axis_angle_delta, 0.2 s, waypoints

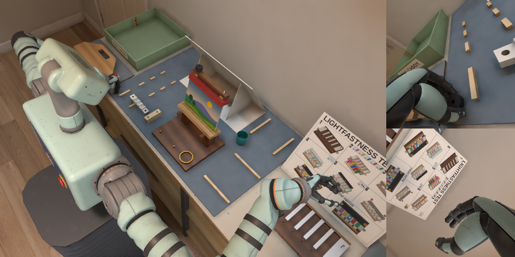R 484 -590 384, 48 -82 -32, 83 54 -13, 29, tips 12 18 104, 18 60 105, 4 60 105. L 328 440 23, 1 0 -100, -86 -50 0, 25, tips 13 -21 105, 17 -58 105, 4 -58 105. Base. Camera -46 -626 1192, 37 45 -81, 78 -62 1

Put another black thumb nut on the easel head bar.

right position: 0.0 0.0 0.0; rotation: 1.00 -0.03 -0.09 0.1; gripper: 2.9; thumb: 0.0 0.0 0.0; index: 0.0 0.0 0.0; middle: 0.0 -0.1 0.0
left position: 0.0 0.0 0.0; gripper: 0.6; thumb: 0.3 -2.7 -1.1; index: 0.0 1.7 -0.6; middle: 0.0 0.6 -0.3
base: 0.0 0.0 0.0
